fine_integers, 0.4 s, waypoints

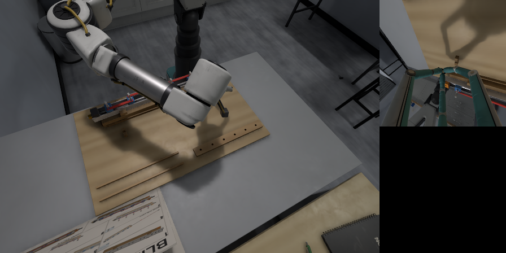R 492 -138 83, -46 42 -79, -53 -84 -14, 6, tips 0 -8 198, 8 4 199, -9 4 199. Base. Camera 850 -419 607, -43 23 -87, 43 90 3
49188,-13776,8328,-26208,6978,8329,558,0,-778,19803,849,423,19887,-932,443,19872,0,0,0

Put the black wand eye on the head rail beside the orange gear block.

46145,-13945,9294,-22383,15338,11424,0,0,-267,19632,-130,-47,19474,15,5,19521,-2,26,1
